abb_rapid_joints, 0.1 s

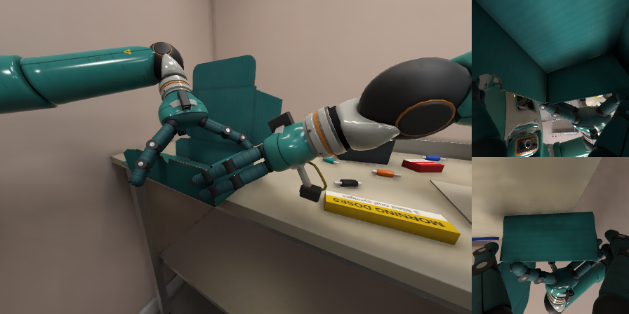R joints 89 43 -81 111 50 -23 -62, 444 140 47, 20 84 -50, -97 22 -1, 126, tips 0 -89 137, 12 87 138, -12 87 138. L joints 58 63 -29 103 -70 93 7, 410 185 55, -29 -52 -80, 78 -62 12, 126, tips 0 102 125, 12 -103 128, -12 -102 129. Torso joints 440. Base. Head 22 19. Camera 190 34 162, 88 35 -32, 37 -93 0
T_ROB_R: MoveAbsJ [88.8,43.2,-80.8,110.8,50.0,-22.8,-61.6], vmax, fine, tool0;
T_ROB_R: g_MoveTo 126.1;
T_ROB_R: Set_thumb [0.0,-88.5,137.1];
T_ROB_R: Set_index [11.5,87.3,138.3];
T_ROB_R: Set_middle [-11.5,87.2,138.2];
T_ROB_L: MoveAbsJ [57.7,63.5,-29.2,103.3,-70.1,93.2,7.0], vmax, fine, tool0;
T_ROB_L: g_MoveTo 126.1;
T_ROB_L: Set_thumb [0.0,102.1,125.3];
T_ROB_L: Set_index [11.5,-102.7,128.3];
T_ROB_L: Set_middle [-11.5,-102.2,128.7];
Set_torso [440.4];
Set_base [0.0,0.0,0.0];
Set_head [21.9,18.6];

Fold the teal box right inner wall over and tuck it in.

T_ROB_R: MoveAbsJ [88.9,42.7,-80.6,110.3,49.9,-23.1,-61.4], vmax, fine, tool0;
T_ROB_R: Set_thumb [0.0,-88.9,136.8];
T_ROB_R: Set_index [11.5,87.9,138.0];
T_ROB_R: Set_middle [-11.5,87.7,138.0];
T_ROB_L: MoveAbsJ [58.9,62.4,-31.3,101.2,-70.1,95.4,9.0], vmax, fine, tool0;
T_ROB_L: Set_thumb [0.0,95.3,131.2];
T_ROB_L: Set_index [11.5,-102.1,128.0];
T_ROB_L: Set_middle [-11.5,-101.9,129.1];
Set_base [-0.1,0.2,0.0];
Set_head [21.7,18.6];
